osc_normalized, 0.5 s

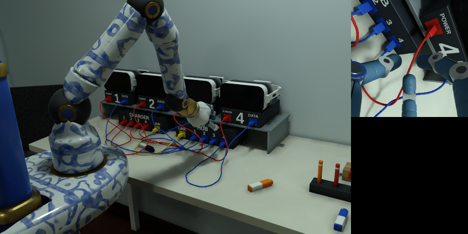R 569 -136 141, 82 0 -57, 29 -86 41, 22, tips 0 -20 147, 16 9 147, -16 9 147. Base. Camera -521 -792 612, 75 57 -33, 58 -81 -6

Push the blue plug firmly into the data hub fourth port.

[-0.094, 0.019, -0.418, 0.001, -0.022, -0.001, 0.59, 0.000, 0.000, 0.000, 0.000, 0.000, 0.000, 0.000, 0.000, 0.000, 0.000, 0.000, 0.000]
